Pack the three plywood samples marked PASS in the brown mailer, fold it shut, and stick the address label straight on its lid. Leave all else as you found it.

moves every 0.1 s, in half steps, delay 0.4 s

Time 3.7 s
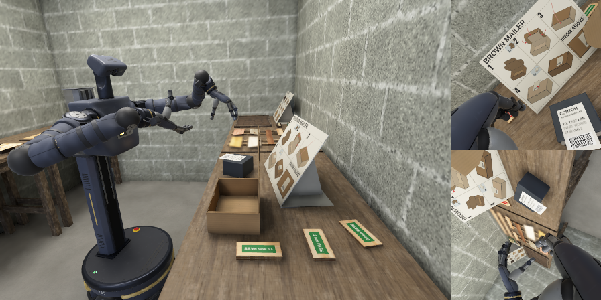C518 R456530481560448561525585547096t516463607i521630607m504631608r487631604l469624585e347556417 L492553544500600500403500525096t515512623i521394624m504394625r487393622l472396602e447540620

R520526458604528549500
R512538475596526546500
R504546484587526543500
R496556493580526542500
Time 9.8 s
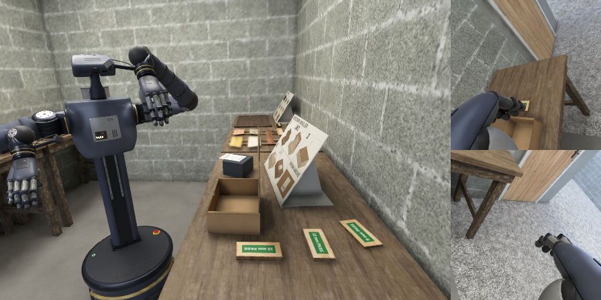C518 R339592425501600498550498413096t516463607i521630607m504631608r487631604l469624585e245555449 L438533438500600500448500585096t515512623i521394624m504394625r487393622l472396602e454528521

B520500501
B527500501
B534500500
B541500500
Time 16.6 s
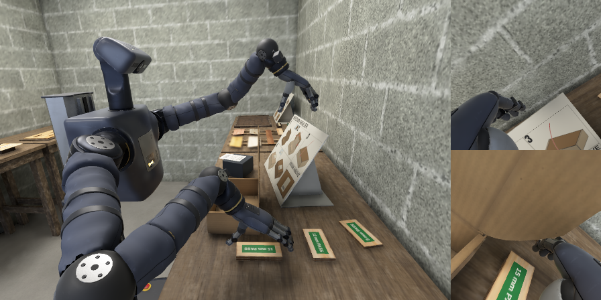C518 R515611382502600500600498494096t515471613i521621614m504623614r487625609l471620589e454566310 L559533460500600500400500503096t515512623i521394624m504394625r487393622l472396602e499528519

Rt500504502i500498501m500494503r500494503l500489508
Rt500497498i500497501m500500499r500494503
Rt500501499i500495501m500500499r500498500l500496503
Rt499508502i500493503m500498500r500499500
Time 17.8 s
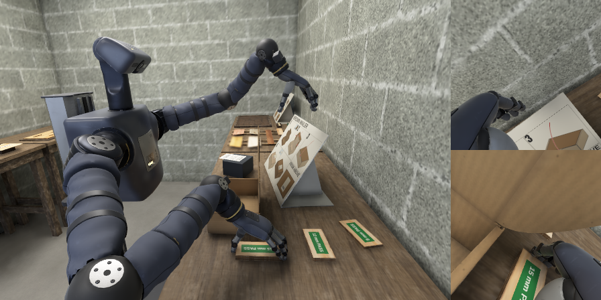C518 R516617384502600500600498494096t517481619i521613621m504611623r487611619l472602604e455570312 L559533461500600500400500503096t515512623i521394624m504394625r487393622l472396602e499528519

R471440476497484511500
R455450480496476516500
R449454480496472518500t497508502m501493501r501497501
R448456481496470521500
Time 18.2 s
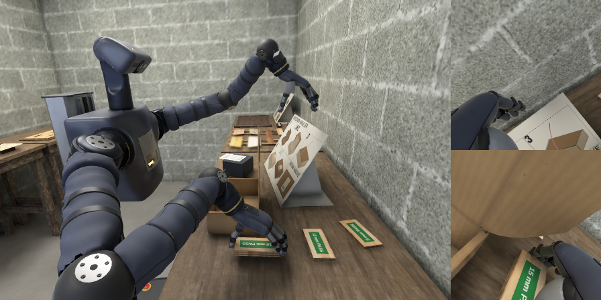C518 R515611382501600500600499494096t516481619i521613621m504611623r487611619l472602604e453566310 L559533460500600500400500503096t515512623i521394624m504394625r487393622l472396602e499528519

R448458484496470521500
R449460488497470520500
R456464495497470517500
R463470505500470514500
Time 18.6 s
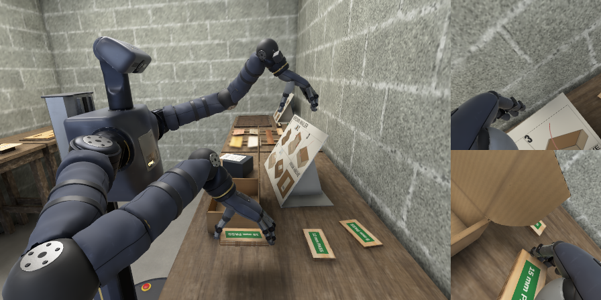C518 R504598376489599496598512513096t516481619i521613621m504611623r488611619l472602604e446557305 L559533460500600500400500503096t515512623i521394624m504394625r487393622l472396602e499528519

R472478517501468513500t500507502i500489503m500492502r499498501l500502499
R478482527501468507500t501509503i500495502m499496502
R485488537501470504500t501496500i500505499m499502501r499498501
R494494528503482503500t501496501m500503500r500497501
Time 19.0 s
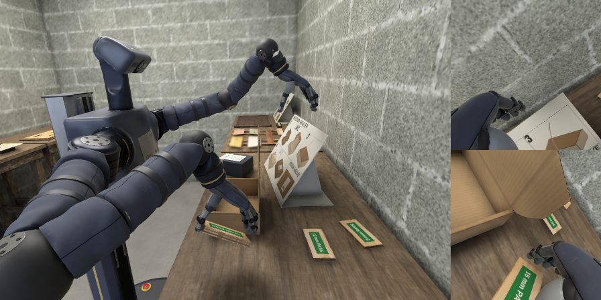C518 R493589374478597489590525535096t514486620i521604625m504606624r488609620l472602604e441552303 L559533460500600500400500503096t515512623i521394624m504394625r487393622l472396602e499528519

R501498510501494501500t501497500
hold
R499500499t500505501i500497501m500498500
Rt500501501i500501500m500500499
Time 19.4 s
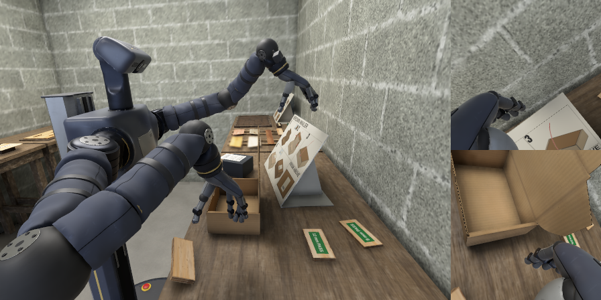C518 R489586380476596485579528555096t515489622i521602626m504604626r487607621l472604603e445552304 L559533460500600500400500503096t515512623i521394624m504394625r487393622l472396602e499528519

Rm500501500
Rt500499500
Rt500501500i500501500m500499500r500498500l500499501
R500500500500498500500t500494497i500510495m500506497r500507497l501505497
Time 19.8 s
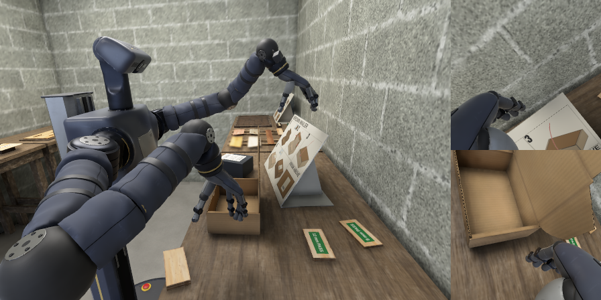C518 R489585381476596485578529556096t515490623i521603625m504604625r487606621l472604603e446552305 L559533460500600500400500503096t515512623i521394624m504394625r487393622l472396602e499528519

R497500500501494499500t500486493i500516490m500511493r500512494l501511492
R493502499504486499500t499481490i500515491m500515491r500515491l499515488
R487504496504478499500t498486492i500512492m500511493
R482504496506472497500t497493495m500508495r500508494
R480506494509468497500t501498498l499504496
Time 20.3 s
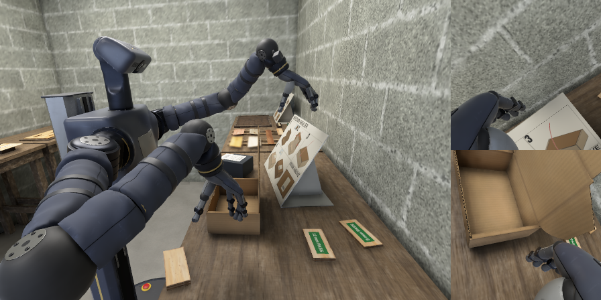C518 R489585381476596485578529556096t515488623i521606624m504606624r487606621l472604603e446552305 L559533460500600500400500503096t515512623i521394624m504394625r487393622l472396602e499528519

R480506494509466497500
R480506494510464496500m500501499
R480506494510464496500l500502498
R480506494509464497500
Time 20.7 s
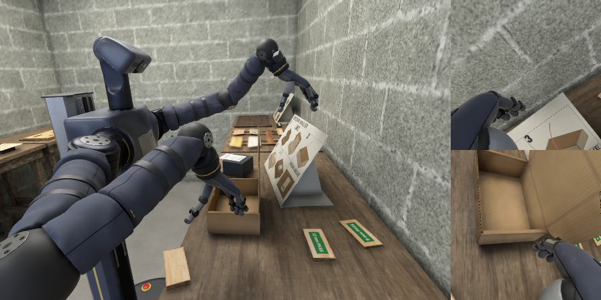C518 R486586380480597485568525569096t514470613i521623613m504622615r487622612l472617593e441552303 L559533460500600500400500503096t515512623i521394624m504394625r487393622l472396602e499528519

R480506494509464497500
R479506493509464497500
R479506493509464497500
R480506494509466497500
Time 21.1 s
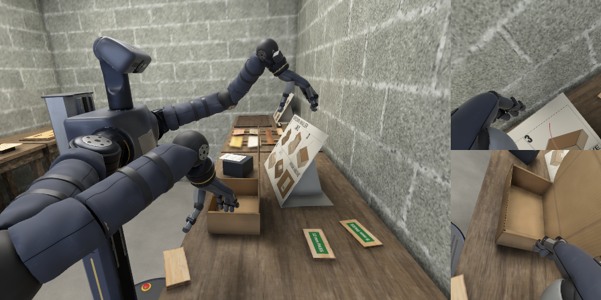C518 R482588379487598487547518586096t515469612i521624613m504624613r487625610l471619590e432550301 L559533460500600500400500503096t515512623i521394624m504394625r487393622l472396602e499528519

R480508494509466497500
R480508494509464497500
R480506494509464497500
R480506491509464497500
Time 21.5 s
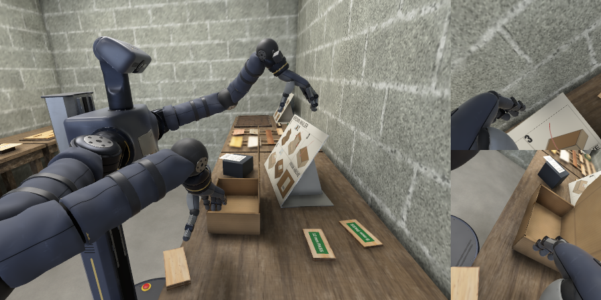C518 R478589378492599490525512596096t515469612i521624612m504624613r487625610l471620589e427549300 L559533460500600500400500503096t515512623i521394624m504394625r487393622l472396602e499528519

R482506493509466497500
R484506496509470497500
R489504497506478497500
R492502497501486499500
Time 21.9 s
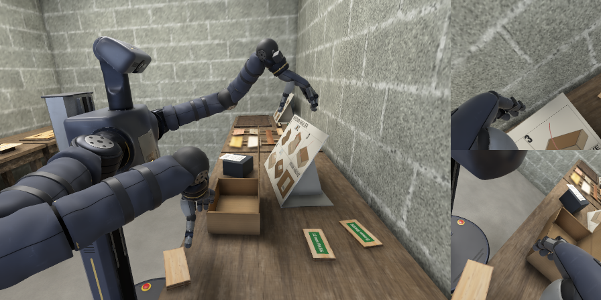C518 R473591376497600496495504600096t515469612i521624612m504624613r487625610l471620589e424548300 L559533460500600500400500503096t515512623i521394624m504394625r487393622l472396602e499528519

hold
R500500500500498500500
R500500500
hold
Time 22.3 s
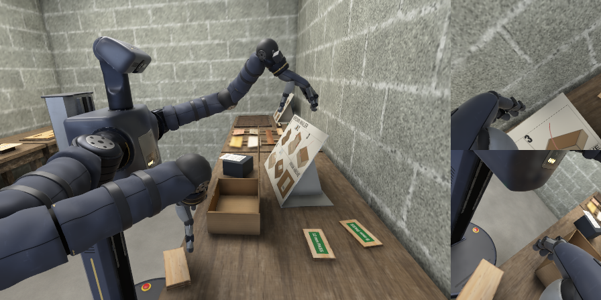C518 R470592375499600501473499596096t515469612i521624612m504624613r487625610l471620589e423547300 L559533460500600500400500503096t515512623i521394624m504394625r487393622l472396602e499528519

hold
R497504500
R496512499
R492526497
R487540496
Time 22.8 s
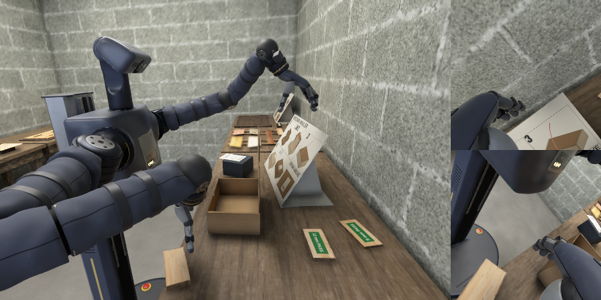C518 R470592375500600501469499595096t515469612i521624612m504624613r487625610l471620589e423548300 L559533460500600500400500503096t515512623i521394624m504394625r487393622l472396602e499528519

R483552494
R480558494
R480556494
R482548493
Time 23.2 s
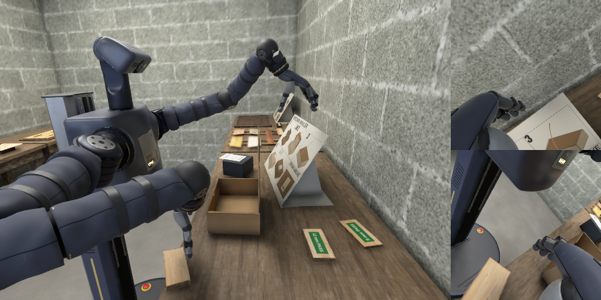C518 R468596375500600501469499595096t515469612i521624612m504624613r487625610l471620589e421547300 L559533460500600500400500503096t515512623i521394624m504394625r487393622l472396602e499528519

R482540493
R483536494t500501500i500498501l500499501
R486528497t500507505i500489508m500491507r500491507l501491508
R489520497t500512507i500487509m500488508r500488508l501489510
